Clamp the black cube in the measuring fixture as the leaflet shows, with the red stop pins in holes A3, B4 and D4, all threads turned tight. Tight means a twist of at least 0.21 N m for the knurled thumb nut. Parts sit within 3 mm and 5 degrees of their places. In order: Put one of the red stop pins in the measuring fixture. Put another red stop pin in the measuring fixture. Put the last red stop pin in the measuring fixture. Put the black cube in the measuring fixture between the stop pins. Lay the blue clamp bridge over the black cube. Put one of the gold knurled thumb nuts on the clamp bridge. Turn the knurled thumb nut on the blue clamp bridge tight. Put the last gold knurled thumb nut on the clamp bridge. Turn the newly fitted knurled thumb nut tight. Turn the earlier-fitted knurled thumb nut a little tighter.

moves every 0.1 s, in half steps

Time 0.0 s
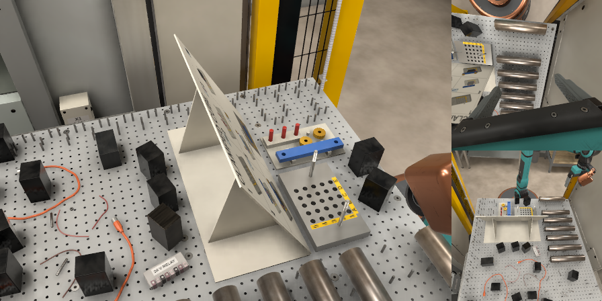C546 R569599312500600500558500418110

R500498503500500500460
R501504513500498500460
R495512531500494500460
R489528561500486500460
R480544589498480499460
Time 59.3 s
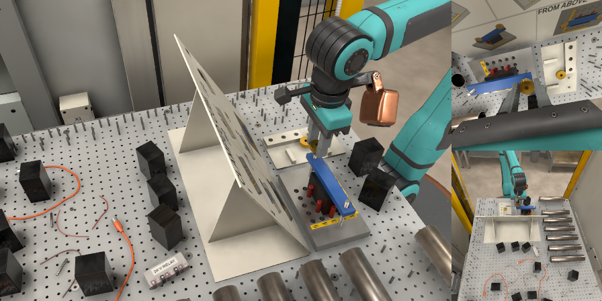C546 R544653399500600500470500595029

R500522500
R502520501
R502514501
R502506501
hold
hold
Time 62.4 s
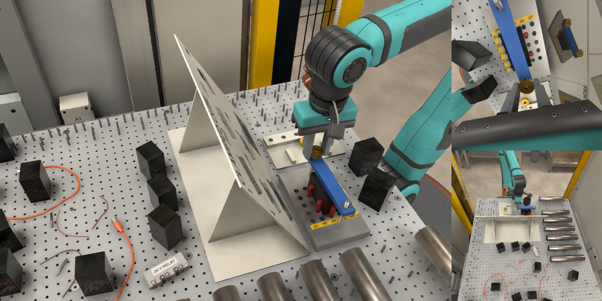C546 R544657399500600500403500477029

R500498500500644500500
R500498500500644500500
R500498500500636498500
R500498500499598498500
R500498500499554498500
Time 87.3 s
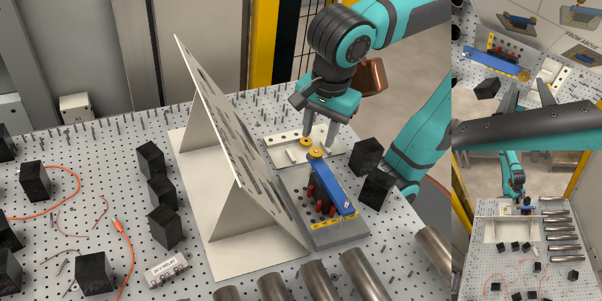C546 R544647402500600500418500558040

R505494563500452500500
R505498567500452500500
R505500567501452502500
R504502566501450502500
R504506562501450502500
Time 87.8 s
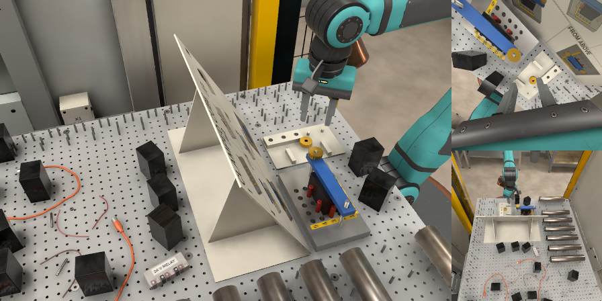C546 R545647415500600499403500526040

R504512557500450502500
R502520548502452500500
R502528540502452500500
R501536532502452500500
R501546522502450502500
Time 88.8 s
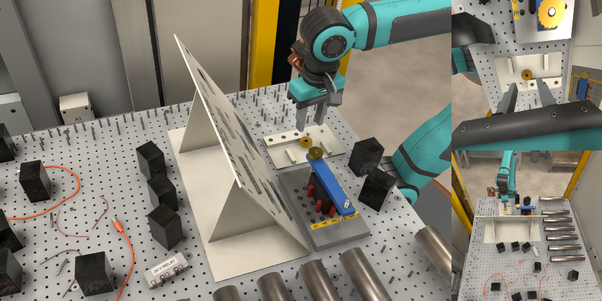C546 R545664426501600500410500456040

R500552500499460502500
R502540501500470500500
R502522501502482501500
R502510501
hold
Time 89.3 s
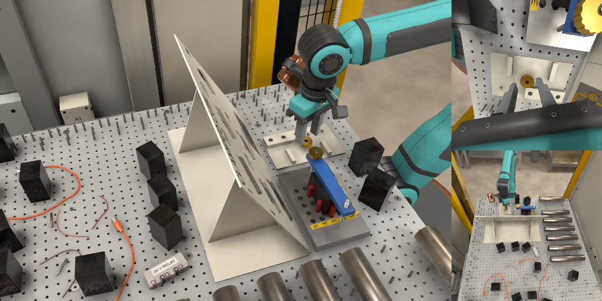C546 R545672426500600500422500438040

hold
hold
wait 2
R500510500
R500520500
R500528500
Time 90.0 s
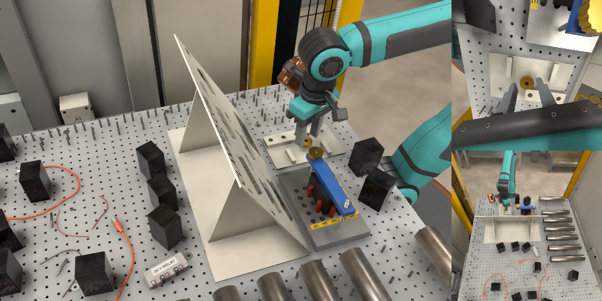C546 R545673426500600500422500438040

R500526500
R502518501
hold
hold
hold
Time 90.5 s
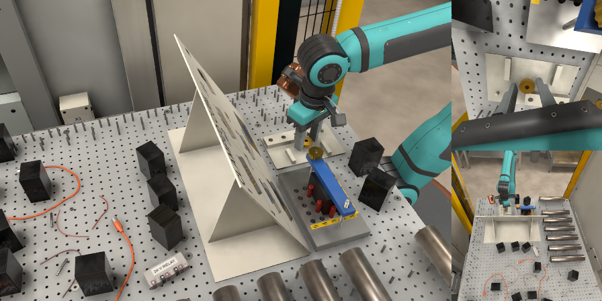C546 R546677426500600500422500438040

R500500500500500500460
hold
hold
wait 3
R500482500500498500500
R500462500500494500500
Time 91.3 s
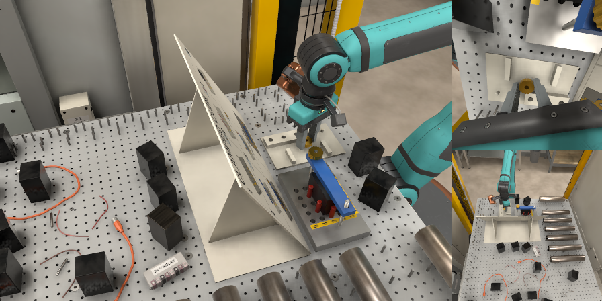C546 R545676426500600500422500438029

R499434502499480502500
R500416500498466499500
R500408497498456499500
R503410491500452500500
R504420480500452500500
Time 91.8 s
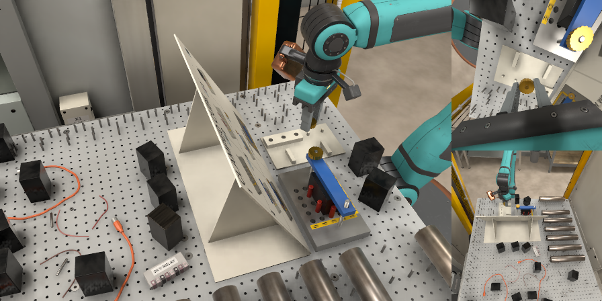C546 R545659425500600500441500420029

R506430469500450500500
R507444457500450500500
R507458445500450500500
R510472430497452499500
R513482419497452499500
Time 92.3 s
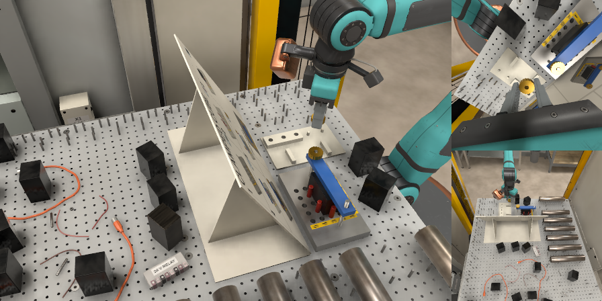C546 R547649415500600500473500404029

R513490410497452499500
R514496406498452500500
R513498402498452500500
R514500402498452500500
R515500399498450498500
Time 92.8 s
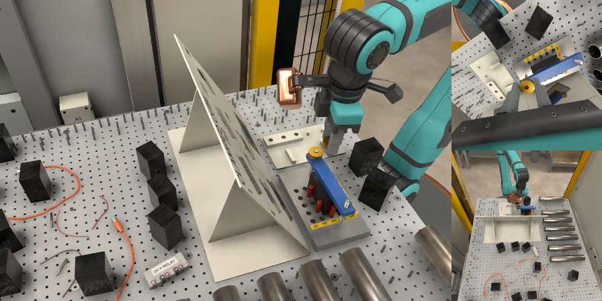C546 R549648397499600501504501400029

R515500400498450498500
R515500401498450498500
R515500401498452500500
R514502402498452499500
R515504408498454499500
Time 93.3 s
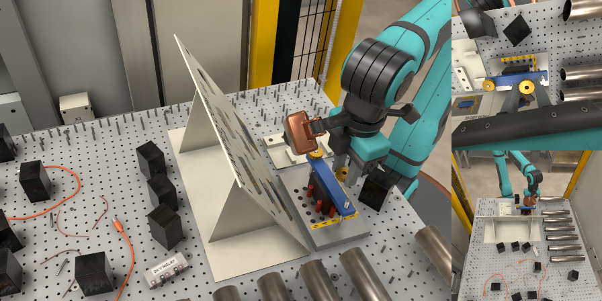C546 R552649375500600501542501409029

R512512431498460499500
R507518459498464499500
R503518483498438499500
R501510496498406499500
R501502498500376500500
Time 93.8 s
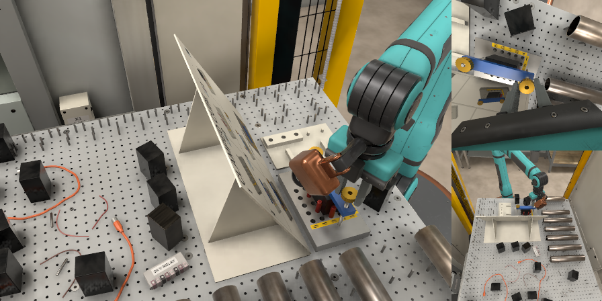C546 R553651367500600500578500438029

R501498501499366501500
R503498501498364501500
R501498502498362501500
R502498502500362500500
R502498502500362500500
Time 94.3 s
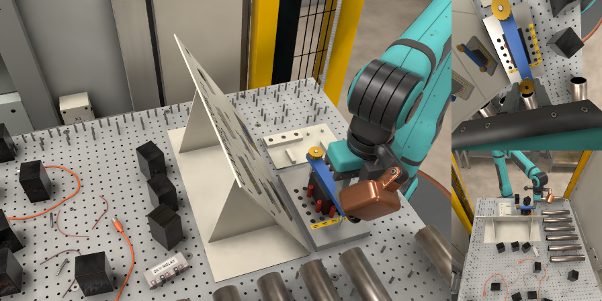C546 R553652367500600500595500531029

R502498502500362500500
R502498501500362500500
R502498501500362500500
R501498501500362500500
R501498502500362500500
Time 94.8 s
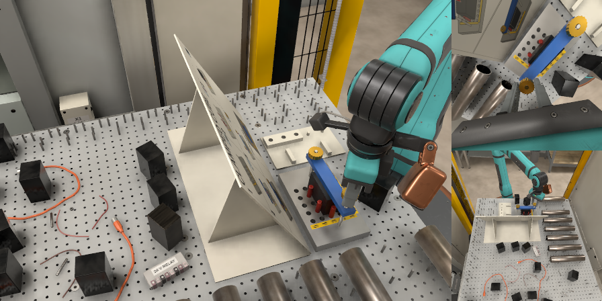C546 R554652367500600499525501597029

R501498502500362500500
R502498500500362502500
R502496500500370502500
R502496500502406500500
hold
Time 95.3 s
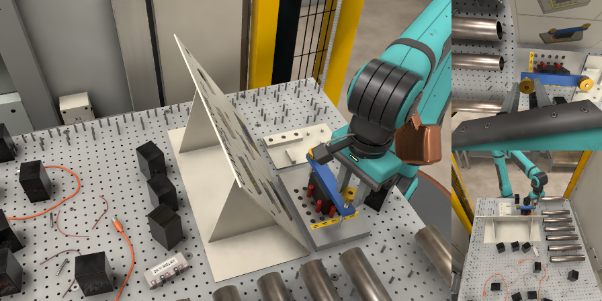C546 R554651367500600499444501583029

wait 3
R502498501
hold
hold
R502502501499498502500
R502508501
R502514501
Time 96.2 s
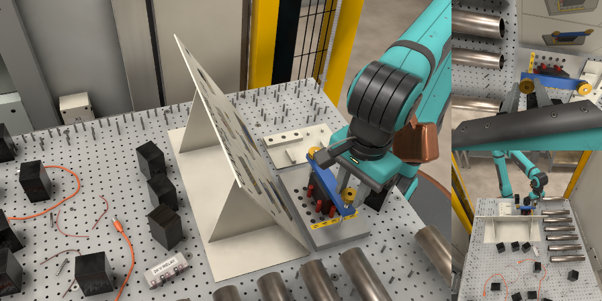C546 R553652367500600500438500578029

R502518501
R502520501
R502520501
R502514501
hold
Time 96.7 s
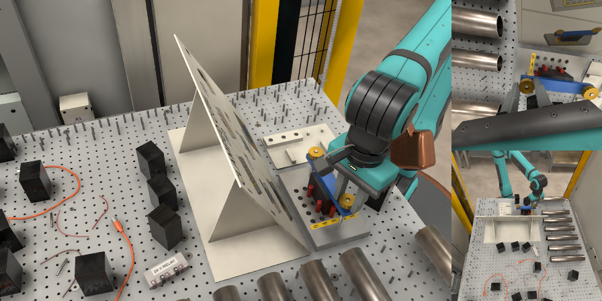C546 R553656367500600500438500578029

hold
R500502503500546500500
R500502503500592500500
R500502503500632500500
R501502503500642500500
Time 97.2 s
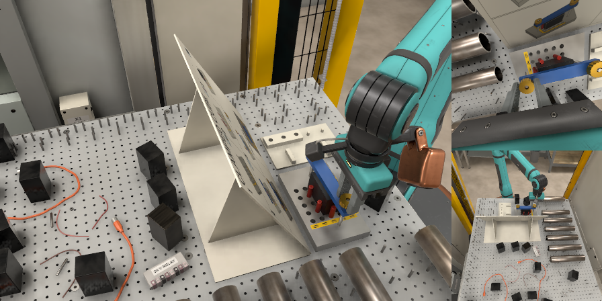C546 R553656367500600500483500599029

R501502502500646500500
R500502502500646498500
R500500502500646498500
R501500502500646500500
R501500502500646500500
